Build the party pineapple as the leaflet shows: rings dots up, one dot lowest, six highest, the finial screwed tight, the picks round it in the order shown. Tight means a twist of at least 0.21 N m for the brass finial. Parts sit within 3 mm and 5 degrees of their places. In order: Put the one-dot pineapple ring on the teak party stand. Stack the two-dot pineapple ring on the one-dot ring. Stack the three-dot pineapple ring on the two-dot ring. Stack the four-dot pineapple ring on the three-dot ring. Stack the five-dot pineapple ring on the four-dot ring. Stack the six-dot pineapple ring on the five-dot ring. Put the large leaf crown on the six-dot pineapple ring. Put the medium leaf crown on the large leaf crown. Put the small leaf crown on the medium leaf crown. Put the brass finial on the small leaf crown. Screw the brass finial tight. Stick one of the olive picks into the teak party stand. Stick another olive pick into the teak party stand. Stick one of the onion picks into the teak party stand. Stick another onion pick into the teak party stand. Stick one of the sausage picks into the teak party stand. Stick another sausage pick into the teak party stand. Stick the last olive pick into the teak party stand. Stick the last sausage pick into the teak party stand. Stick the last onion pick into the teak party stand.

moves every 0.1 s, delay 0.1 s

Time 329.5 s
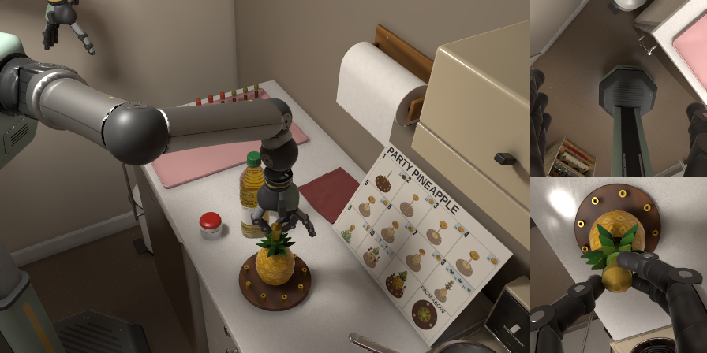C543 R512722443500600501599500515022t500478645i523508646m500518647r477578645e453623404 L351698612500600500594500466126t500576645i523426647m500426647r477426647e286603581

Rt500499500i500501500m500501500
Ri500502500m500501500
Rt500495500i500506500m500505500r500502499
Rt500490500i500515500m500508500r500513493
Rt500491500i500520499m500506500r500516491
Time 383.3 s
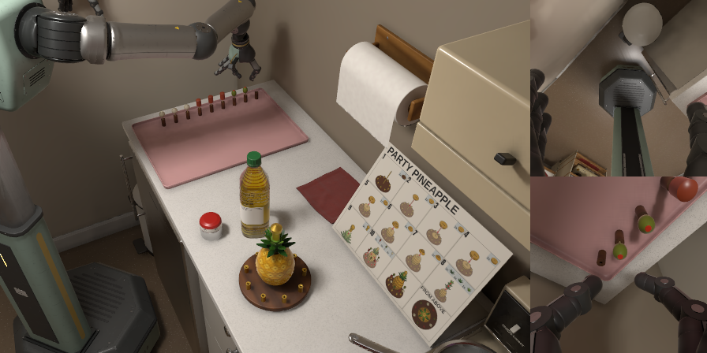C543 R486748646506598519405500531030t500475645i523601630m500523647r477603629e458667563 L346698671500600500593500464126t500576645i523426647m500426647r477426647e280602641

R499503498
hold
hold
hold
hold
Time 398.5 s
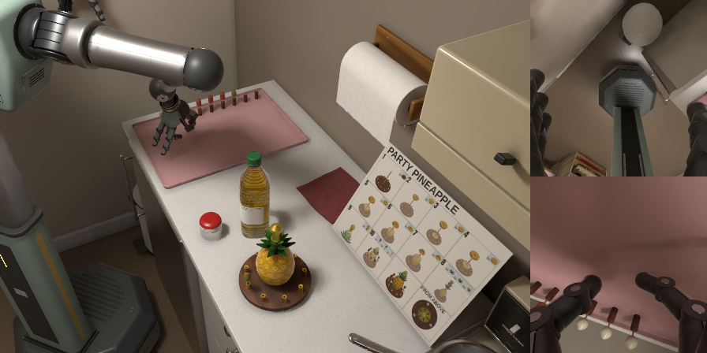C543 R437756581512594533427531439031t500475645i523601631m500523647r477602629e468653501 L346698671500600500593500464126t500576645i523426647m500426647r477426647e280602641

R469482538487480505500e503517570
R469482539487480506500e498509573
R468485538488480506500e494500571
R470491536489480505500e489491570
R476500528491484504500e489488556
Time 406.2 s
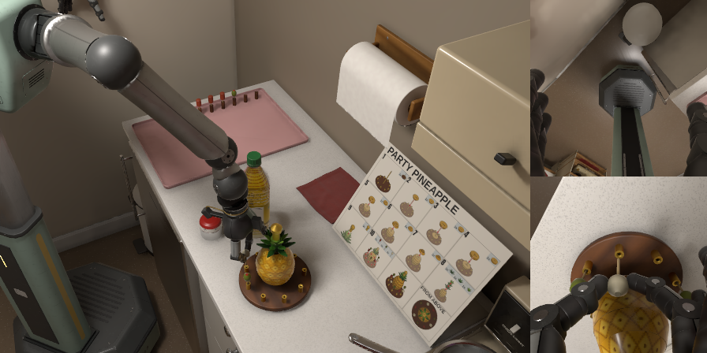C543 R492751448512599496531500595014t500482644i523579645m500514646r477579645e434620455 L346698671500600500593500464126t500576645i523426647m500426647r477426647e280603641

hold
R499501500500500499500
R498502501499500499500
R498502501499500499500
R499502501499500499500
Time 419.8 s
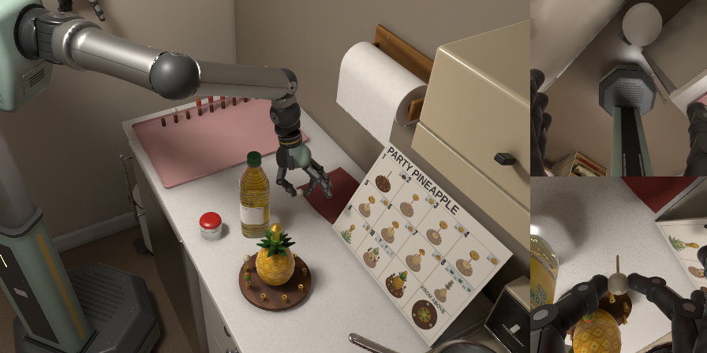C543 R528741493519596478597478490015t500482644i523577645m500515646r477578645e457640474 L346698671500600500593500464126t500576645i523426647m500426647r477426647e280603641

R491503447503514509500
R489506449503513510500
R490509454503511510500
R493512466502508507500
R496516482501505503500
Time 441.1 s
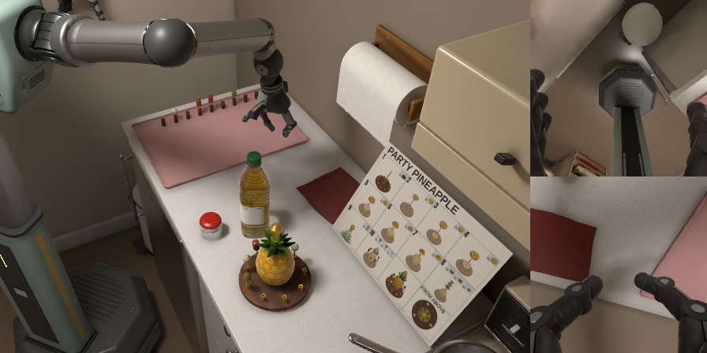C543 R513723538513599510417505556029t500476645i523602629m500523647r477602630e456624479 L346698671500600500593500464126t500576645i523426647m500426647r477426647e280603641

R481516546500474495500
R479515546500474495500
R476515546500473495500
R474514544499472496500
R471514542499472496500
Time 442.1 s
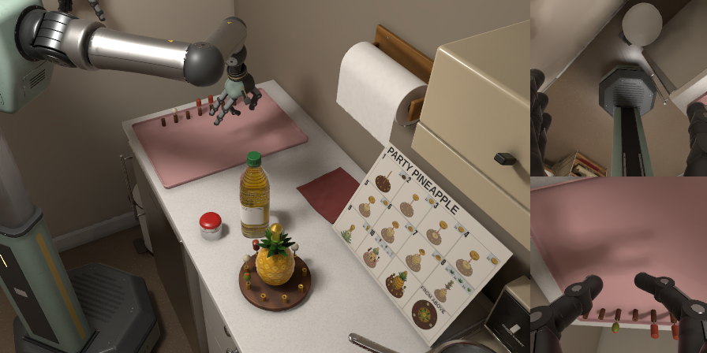C543 R486739586509597520411517458029t500476645i523602629m500523647r477602630e468650501 L346698671500600500593500464126t500576645i523426647m500426647r477426647e280603641

R467502544497478501500e502532549
R468503543496481503500e500524554
R469500545496483503500e499510559
R470498546495484503500e496500562
R472498544495485504500e492494563
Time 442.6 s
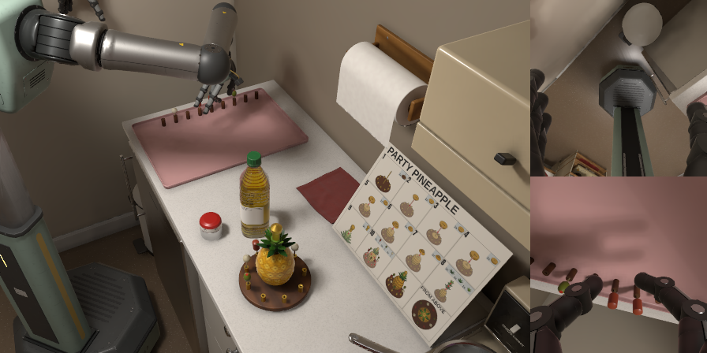C543 R468742610498599515434510426029t500476645i523602629m500523647r477602630e470662527 L346698671500600500593500464126t500576645i523426647m500426647r477426647e280603641

R473502543495486504500e488490562
R477508538496489503500e485490555
R486514523498493501500e489492536
R493517509e494496518
R498511500
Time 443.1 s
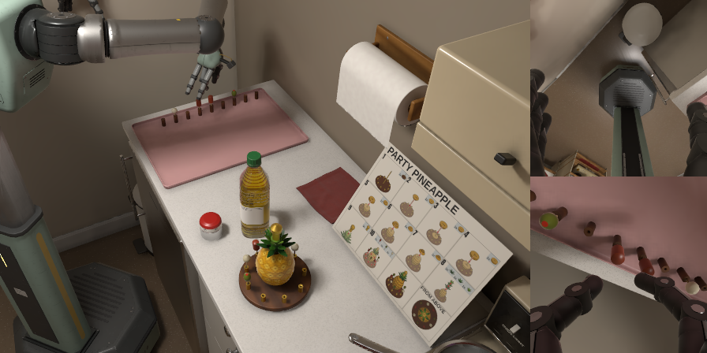C543 R456745631490599506452500412029t500476645i523602629m500523647r477602630e464658555 L346698671500600500593500464126t500576645i523426647m500426647r477426647e280603641

R499503498
hold
hold
R498506500e498499506
R497514500e497499507
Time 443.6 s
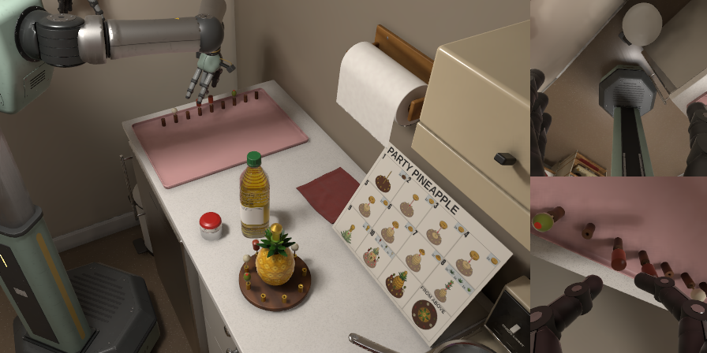C543 R456749631490599506452501412029t500476645i523602629m500523647r477602630e464658555 L346698671500600500593500464126t500576645i523426647m500426647r477426647e280603640

R498519500
R498521499
R498518499
R499512499
R499505499
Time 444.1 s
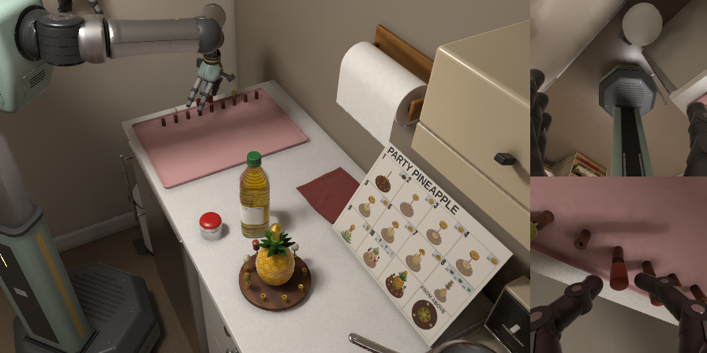C543 R455759631490599506452500412029t500476645i523602629m500523647r477602630e463660557 L346698671500600500593500464126t500576645i523426647m500426647r477426647e280603641

hold
hold
Rt500501500m500498500
Rt500504500m500495500
hold
Rt500504500m500495500
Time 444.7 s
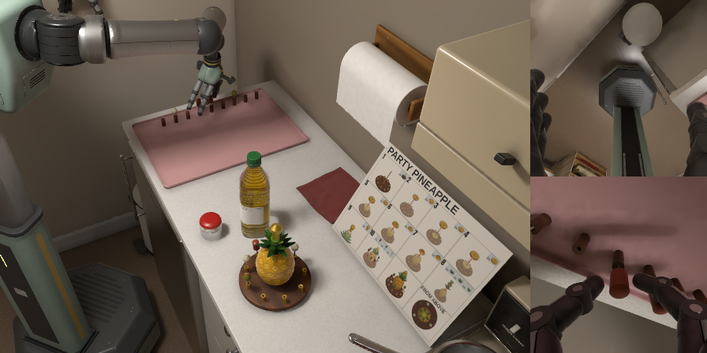C543 R455760631490599506452501412024t500478645i523602629m500520647r477602630e462661557 L346698671500600500593500464126t500576645i523426647m500426647r477426647e280603641

Rt500504500m500495500
Rt500504500m500495500
Rt500504500m500495500
Rt500500501m500499499
Rt500504498i500498502m500492496r500499501
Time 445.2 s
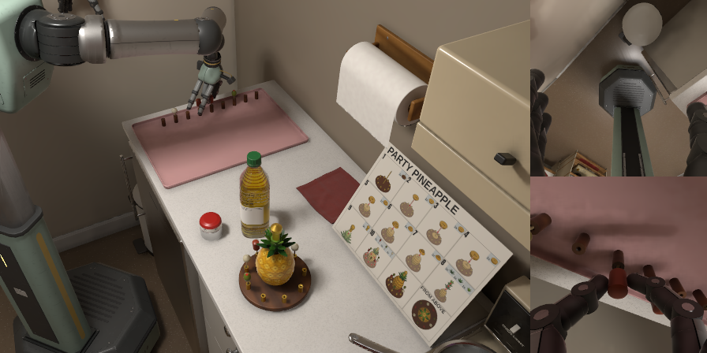C543 R455760631490599506452501412015t500482645i523602629m500515647r477602630e462661557 L346698671500600500593500464126t500576645i523426647m500426647r477426647e280603641

Rt500509496i500495504m500485493r500494505
R499498499t500513495i500494505m500481492
R498488499i500494505r500494505
R498476499i500494505r500494505
R498466497i500493505r500493505
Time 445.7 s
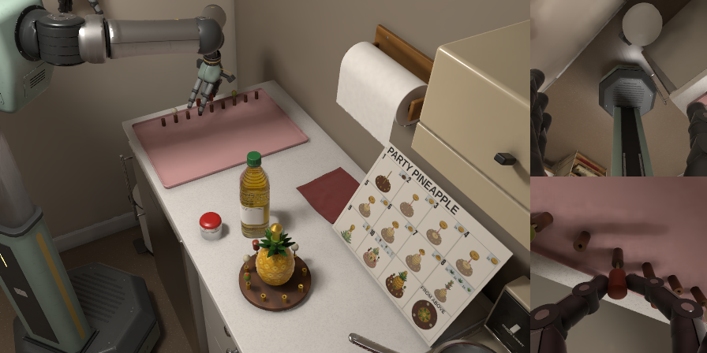C543 R455757631490599506452501412012t500483644i523596634m500513646r477596635e463660557 L346698671500600500593500464126t500576645i523426647m500426647r477426647e280603641

R498463490501502500500i500493504r500493505e507479489
R496469474503507498500i500493504e513480468
R495478457505511497500i500493504r500495503e516488450
R495484446506513497500i500493504
R496486445506513498500i500493504
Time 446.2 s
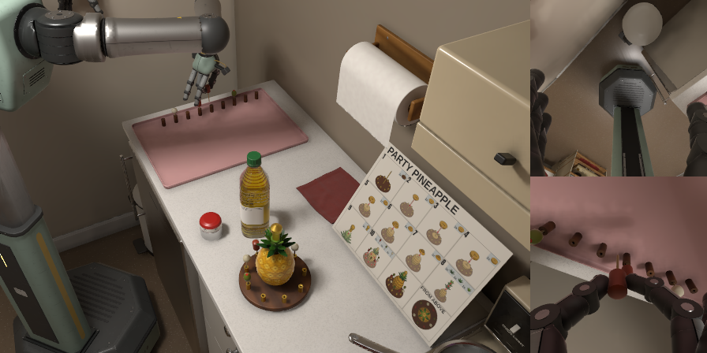C543 R454743621494599511445506417012t500483644i523587640m500513646r477588640e469652542 L346699671500600499593500464126t500576645i523426647m500426647r477426647e280602641

R497490446504511499500i500493503r500497502
R499493447502510500500
R500495448501509502500
R501497447501508503500r500500499
R502497447501507503500e486493444
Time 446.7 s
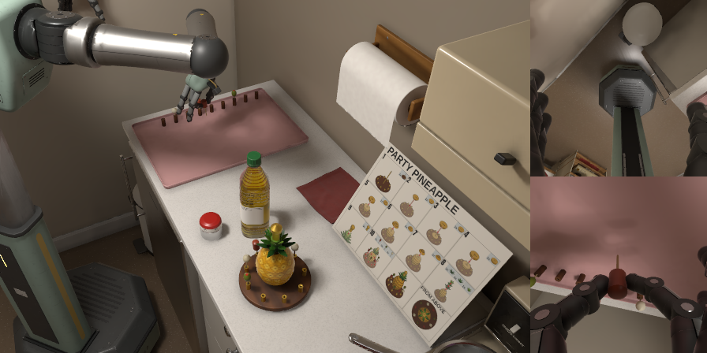C543 R455738589498598520427512432012t500483644i523578645m500513646r477584643e470648508 L346698671500600500593500464126t500576645i523426647m500426647r477426647e280602641

R503498444501507503500m500483493r500500499e481492444
R504498444500507503500r500496502e478492446
R504497447500507504500r500494503
R504499446500507504500
R503500447500506504500
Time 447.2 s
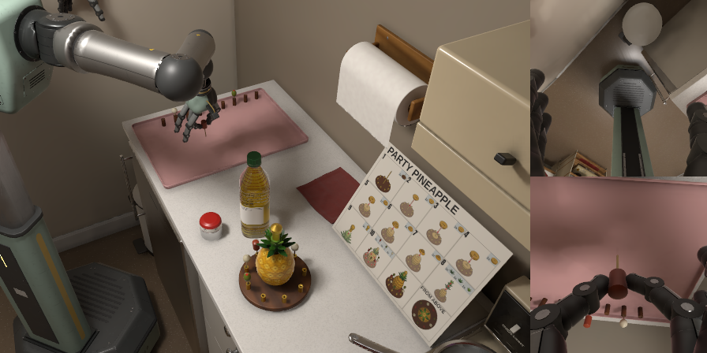C543 R457737560495598521418508443012t500483644i523577645m500513646r477580644e459643477 L346698671500600500593500464126t500576645i523426647m500426647r477426647e280603641

R504500446500506505500e465490458
R505499446500506505500
R505499447500506504500
R505500447500506504500
R506500446500507504500e468490478
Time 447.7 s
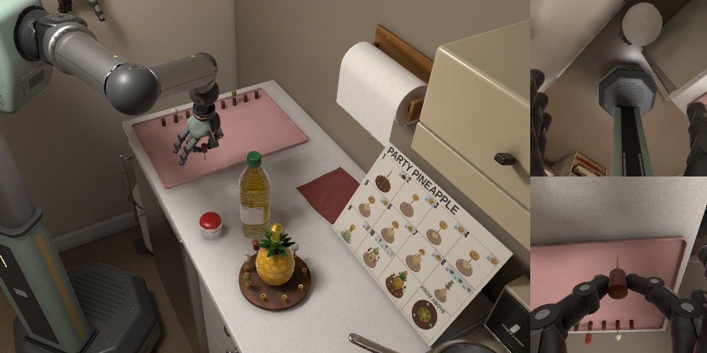C543 R460737531490597522412502453012t500483644i523577645m500513646r477578645e439636456 L346698671500600500593500464126t500576645i523426647m500426647r477426647e280603641

R505500446499507504500e471492482
R506500445499507504500e475492487
R507500446499507504500e479491490
R507500448499507504500e483491492
R507501447499507504500e487493494
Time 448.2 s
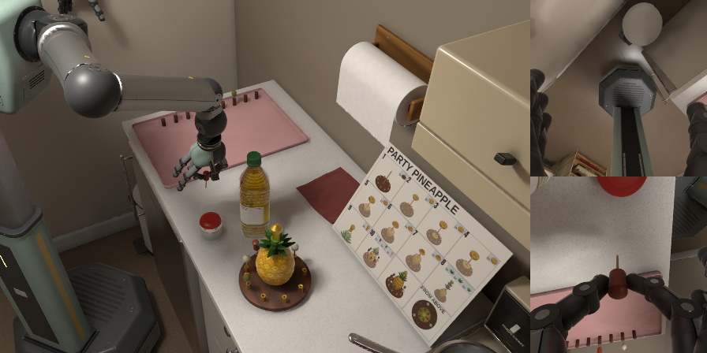C543 R464737502485596523406494465012t500484644i523577645m500513646r477578645e424631446 L346698671500600500593500464126t500576645i523426647m500426647r477426647e280603641

R508501446499508503500
R509501447499509502500
R510500447499510502500
R510500447498510502500
R511501447497511501500
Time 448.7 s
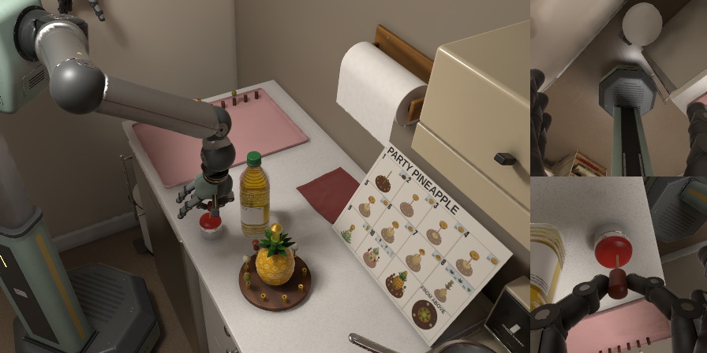C543 R470738473484596524402488481012t500484644i523577645m500513646r477578645e418627444 L346698671500600500593500464126t500576645i523426647m500426647r477426647e280603641

R514501449497512500500e505506501
R516501450497514499500
R518502452496516498500
R522502452494519497500
R526503455493520496500
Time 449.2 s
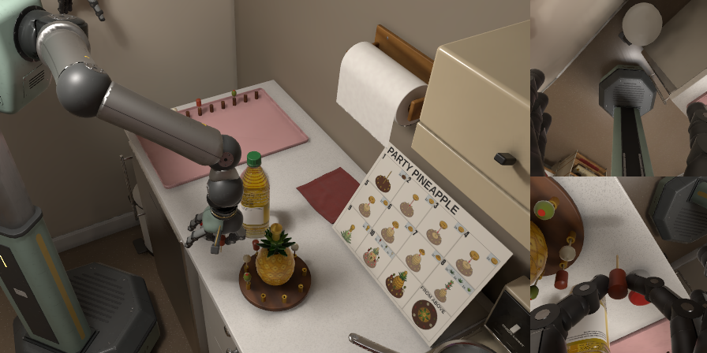C543 R479739446491597522401489508012t500484644i523577645m500513646r477578645e421629445 L346698671500600500593500464126t500576645i523426647m500426647r477426647e280603641

R530504457493521496500
R534505462494520496500
R538508474495517496500e527526512
R538513487496513497500e532530518
R526517495497509498500
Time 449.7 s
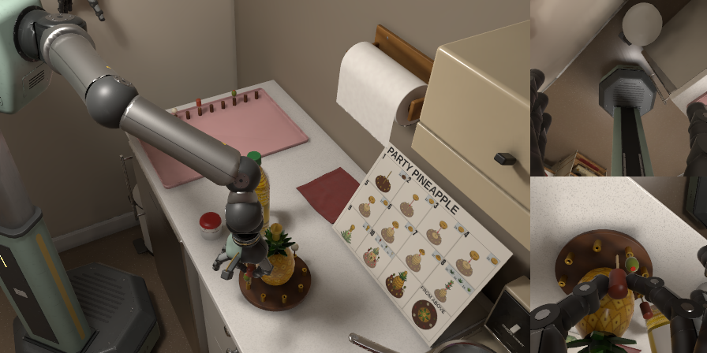C543 R498742427504599513410498543012t500484644i523577645m500513646r477578645e431639449 L346698671500600500593500464126t500576645i523426647m500426647r477426647e280603641

R511517500
R501510500
hold
R498499499
hold
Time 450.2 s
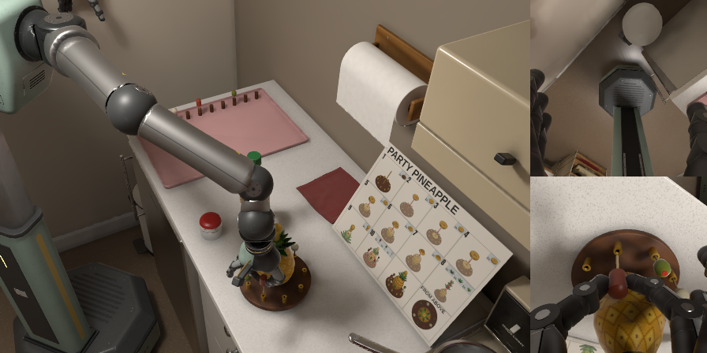C543 R504748426506599510412500547012t500484644i523577645m500513646r477578645e438647454 L346698671500600500593500464126t500576645i523426647m500426647r477426647e280603641

hold
hold
hold
R497500500501500499500
R497501499502500499500
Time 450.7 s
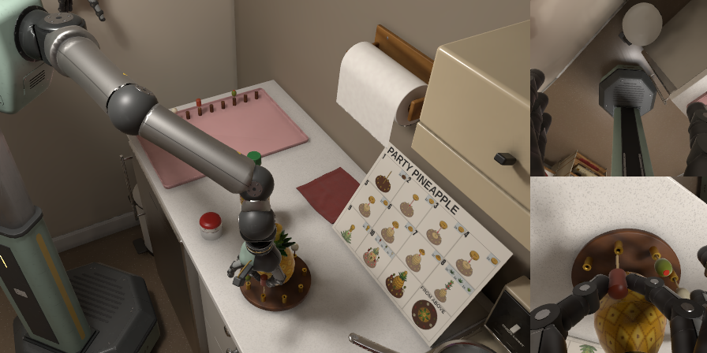C543 R504748426506599510412500547012t500484644i523577645m500513646r477578645e438647454 L346698671500600500593500464126t500576645i523426647m500426647r477426647e280603641

R497502498502500500500
R498502499502500500500
hold
R499500500
R498501499
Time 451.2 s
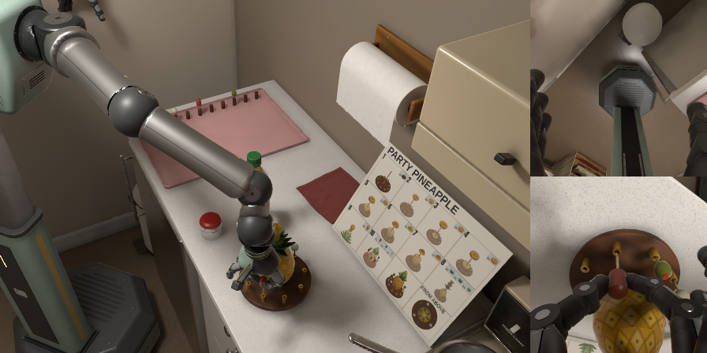C543 R504750426506599514412499547012t500484644i523577645m500513646r477578645e438648454 L346698671500600500593500464126t500576645i523426647m500426647r477426647e280603641

R498503499
R498503500
R498504500
R498506500
R499508500
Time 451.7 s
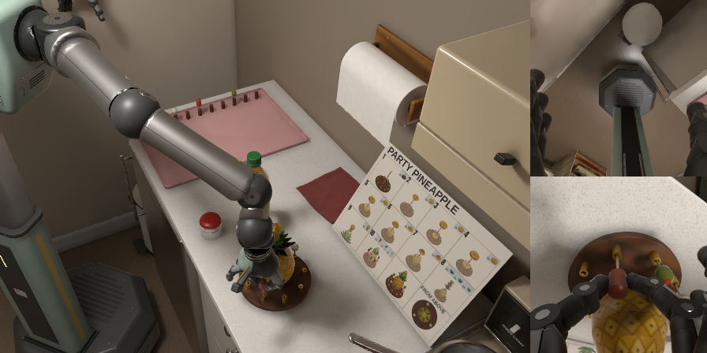C543 R503752426506599513412499547012t500484644i523577645m500513646r477578645e439650455 L346698671500600500593500464126t500576645i523426647m500426647r477426647e280603641

R499508500
R498507499
R498504500
hold
hold
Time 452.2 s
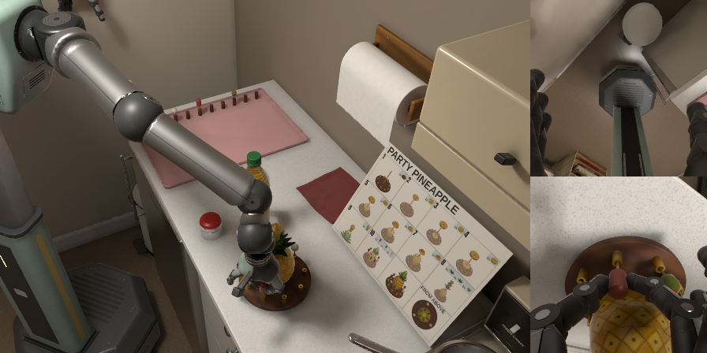C543 R504756426506599514412499547012t500484644i523577645m500513646r477578645e440653456 L346698671500600500593500464126t500576645i523426647m500426647r477426647e280603641

R499500499
hold
R499500500
Rt500509496m500487495
Rt500503499m500496499
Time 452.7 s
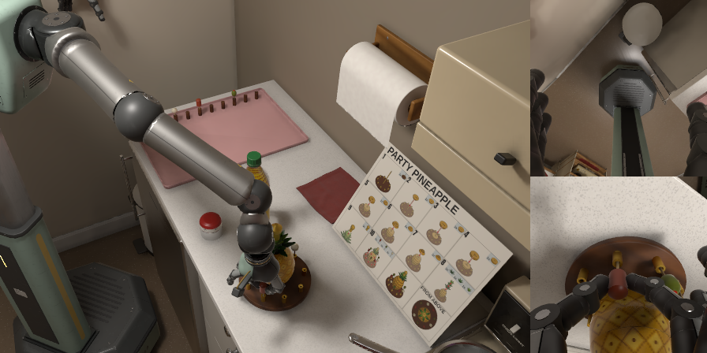C543 R504756426506599514412499547012t500484644i523577645m500513646r477578645e440653456 L346698671500600500593500464126t500576645i523426647m500426647r477426647e280603641

Rt500499500m500501500
hold
Rt500499500
Rt500499500m500500499
Rt500496500i500503499m500503500r500503499
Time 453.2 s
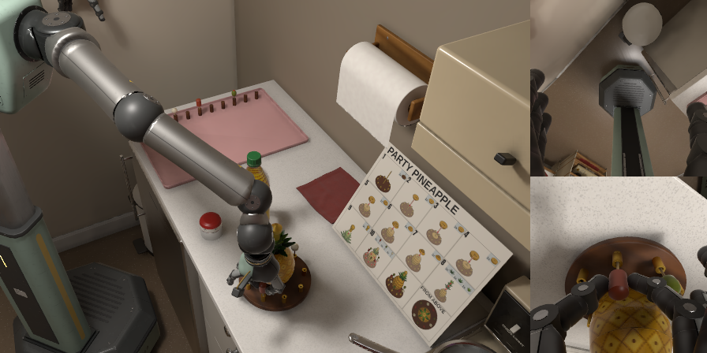C543 R504756426506599513412499547016t500482644i523577645m500515646r477578645e440653456 L346698671500600500593500464126t500576645i523426647m500426647r477426647e280603641

Rt500492500i500510495m500508500r500510495
Ri500514493r500514492
Rt500496500i500514492r500517489
R498497500i500512492r500513491
R498487500i500511492r500510492
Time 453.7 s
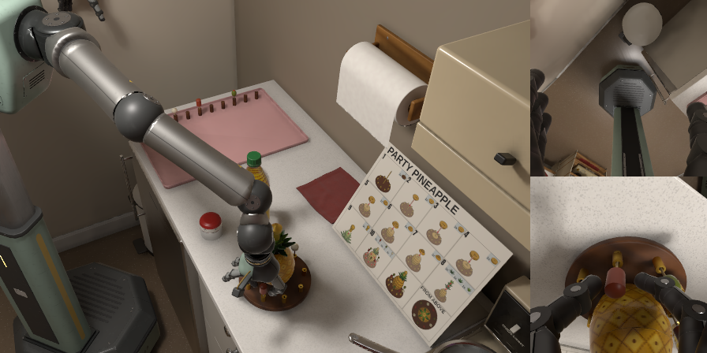C543 R504756426506599513412499547030t500475644i523592637m500523646r477594636e440653456 L346698671500600500593500464126t500576645i523426647m500426647r477426647e280603641

R497474500501499500500i500508493r500506495
R491462501503494501500
R484455505505487502500
R476455510508479503500
R470460517510473504500i500502498
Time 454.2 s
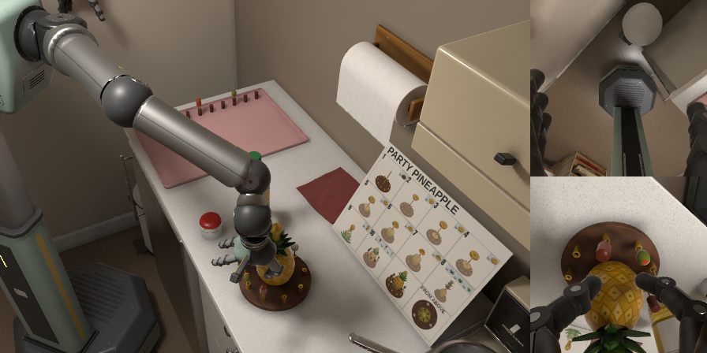C543 R499739428502598519406495534030t500475644i523598633m500523646r477602629e437641453 L346698671500600500593500464126t500576645i523426647m500426647r477426647e280603641

R468471526510473504500
R468481535509476504500i500502498e491476499
R469490542507480504500
R471496546505483504500
R472501548504486503500
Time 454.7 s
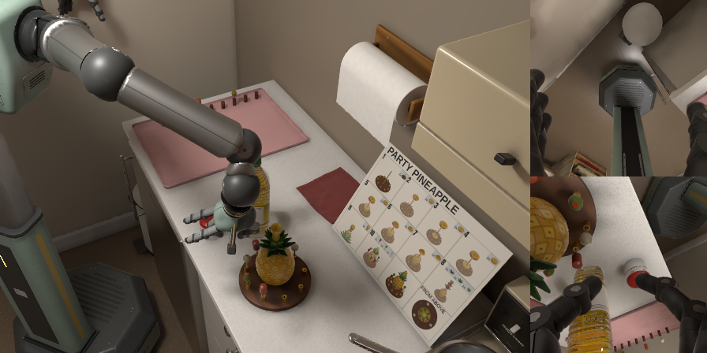C543 R483727445483594529401486490030t500475644i523596635m500523646r477602629e431625452 L346698671500600500593500464126t500576645i523426647m500426647r477426647e280603641

R474504548503488503500
R475506548503489503500
R476507547503490502500e494504495
R478507548502491502500e496508495
R479508549502491501500
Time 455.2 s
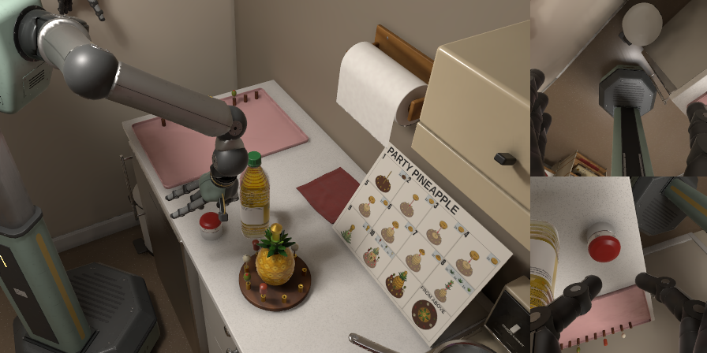C543 R470730471473592529407482469030t500475644i523595635m500523646r477602629e425622449 L346698671500600500593500464126t500576645i523426647m500426647r477426647e280603641

R481508550502491500500
R483507551502491499500
R486507551502492498500
R489507551502492496500e511515503
R492506552503492494500e513517505
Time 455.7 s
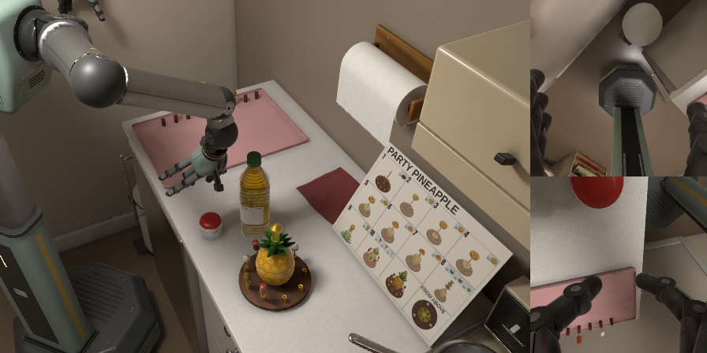C543 R461735499470591527413484454030t500475644i523595635m500523646r477602629e427627448 L346698671500600500593500464126t500576645i523426647m500426647r477426647e280603641

R495505552503493493500e516514507
R498505551503493492500e519514510
R501505553503493490500e522515513
R505504551503494489500e523514515
R508503552504494488500e524512516
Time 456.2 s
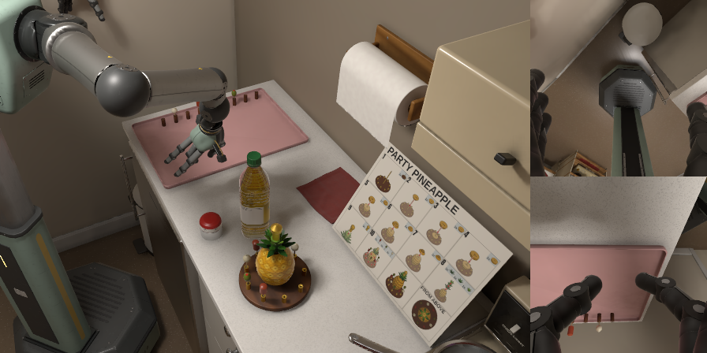C543 R460739525478594527418498442030t500475644i523595635m500523646r477602629e436635453 L346698671500600500593500464126t500576645i523426647m500426647r477426647e280603641

R510503550504495486500e524511520
R513502550504495485500e525511522
R514502550504495486500e527511527
R514502550504496488500e528511532
R512501550503496490500e528510535
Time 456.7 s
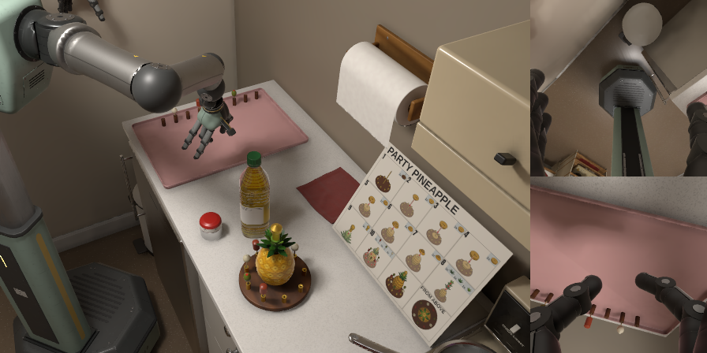C543 R468741556500594533428523434030t500475644i523595635m500523646r477602629e449641464 L346698671500600500593500464126t500576645i523426647m500426647r477426647e280603641

R511501551502496492500e529510541
R510501552501496493500
R508500552500496495500
R506500552499497498500
R505500552498497501500
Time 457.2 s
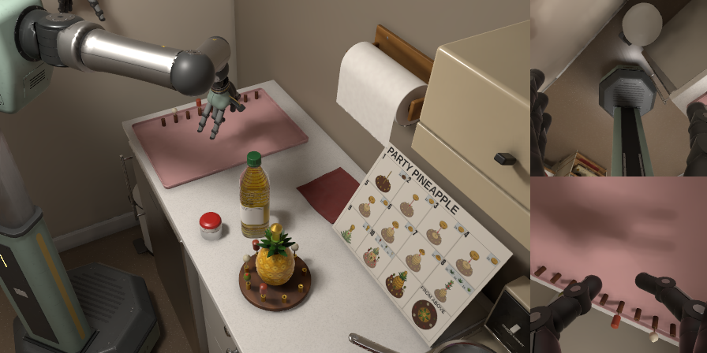C543 R474742585508593535437532429030t500475644i523595635m500523646r477602629e464646487 L346698671500600500593500464126t500576645i523426647m500426647r477426647e280603641

R503499553496497503500
R502498554495498505500
R501499553495498507500e507503569
R501499553494498509500
R500498554494498509500
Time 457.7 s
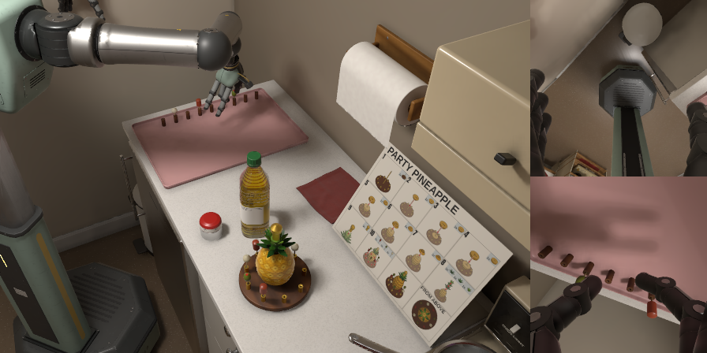C543 R476743614497596528438520424030t500475644i523595635m500523646r477602629e471650519 L346698671500600500593500464126t500576645i523426647m500426647r477426647e280603641

R498499553493499510500
R499503547494499509500
R499509543495499508500e470502576
R500514526497500504500
R500514513
